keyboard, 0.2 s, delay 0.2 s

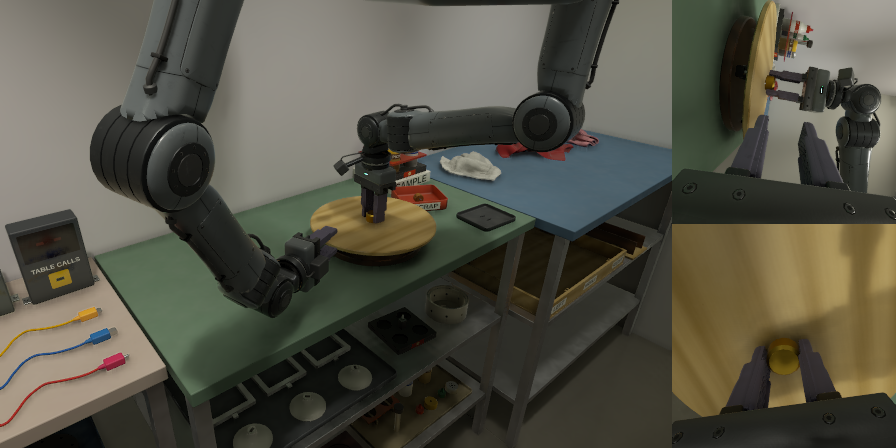R 92 496 1027, 0 100 0, -58 0 82, 33. L -12 466 838, 48 2 88, 1 -100 1, 34. Base. Camera 569, 0 45 89, 100 -1 0

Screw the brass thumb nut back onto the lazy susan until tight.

R> z27
